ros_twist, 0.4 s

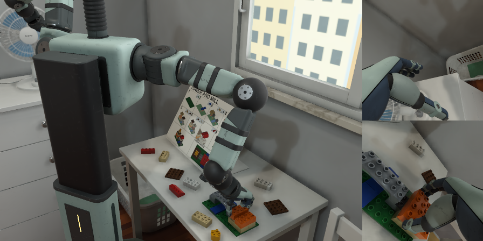R 55 -486 55, 2 2 -100, 83 -56 0, 58, tips 13 4 105, 20 75 105, 5 75 105, -8 36 47. L 275 427 466, 0 0 -100, -100 0 0, 81, tips 13 10 103, 18 -89 104, 3 -90 105, -11 -90 102. Base. Camera -792 -671 792, 82 38 -43, 41 -91 -1

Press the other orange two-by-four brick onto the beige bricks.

right_twist: {linear: {x: 0.000, y: -0.007, z: -0.018}, angular: {x: 0.00, y: 0.00, z: 0.00}}
right_gripper: {position: 0.044}
right_thumb: {thumb_x: 0.000, thumb_y: 0.000, thumb_z: 0.000}
right_index: {index_x: 0.000, index_y: 0.000, index_z: 0.000}
right_middle: {middle_x: 0.000, middle_y: 0.000, middle_z: 0.000}
right_ring: {ring_x: 0.000, ring_y: 0.000, ring_z: 0.000}
left_twist: {linear: {x: 0.000, y: 0.000, z: 0.000}, angular: {x: 0.00, y: 0.00, z: 0.00}}
left_gripper: {position: 0.081}
left_thumb: {thumb_x: 0.000, thumb_y: 0.000, thumb_z: 0.000}
left_index: {index_x: 0.000, index_y: 0.000, index_z: 0.000}
left_middle: {middle_x: 0.000, middle_y: 0.000, middle_z: 0.000}
left_ring: {ring_x: 0.000, ring_y: 0.000, ring_z: 0.000}
cmd_vel: {linear: {x: 0.000, y: 0.000}, angular: {z: 0.000}}
